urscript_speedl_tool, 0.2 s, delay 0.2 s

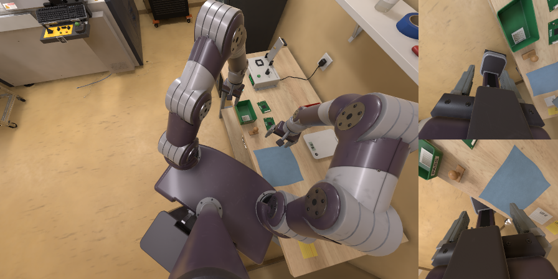R 344 660 255, 0 100 0, 85 0 -53, 94. L 114 635 473, 0 100 0, 88 0 -47, 60. Camera 1770, 0 93 36, 100 0 0

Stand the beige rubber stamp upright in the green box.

speedl(in_tool([-0.070, 0.156, -0.001, 0.00, 0.00, 0.00]), a=5) # right
rq_move(0) # right
speedl(in_tool([-0.008, 0.211, 0.086, -0.01, 0.01, -0.29]), a=5) # left
rq_move(92) # left
